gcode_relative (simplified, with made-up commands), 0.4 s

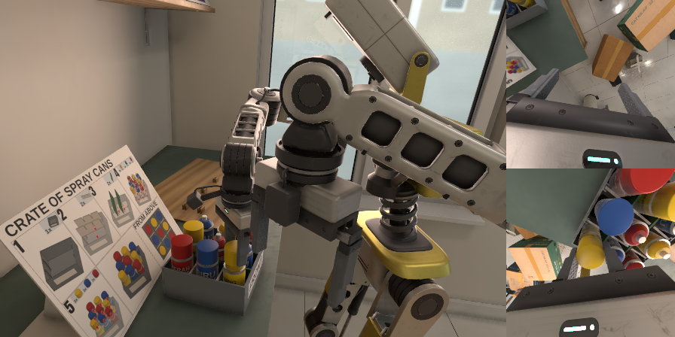R 424 132 133, -1 0 -100, 36 -93 -1, 44. L 386 395 308, 0 0 -100, -57 82 0, 110. Base. Camera 496 709 566, -15 -91 -38, -99 14 6

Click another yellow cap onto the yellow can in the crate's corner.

T1 G91 G1 X-0.2 Y-0.1 Z-18.1 A0.0 B0.0 C0.0 S30.7
